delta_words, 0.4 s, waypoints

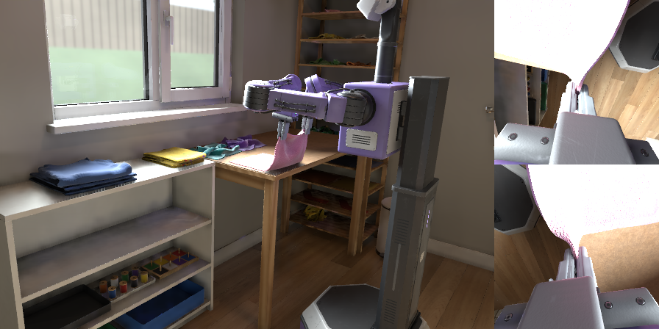R 275 306 1788, -8 99 7, -78 -11 62, 7. L 155 304 1635, -8 99 7, 78 11 -61, 6. Base. Camera 1243, 1 25 97, 100 -3 0

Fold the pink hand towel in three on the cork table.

R right 12 down 15 near 8 tipnear 1 tipright 1 close 1 L right 10 down 15 near 9 tipnear 1 cw 1 tipright 1 close 1 B500500500
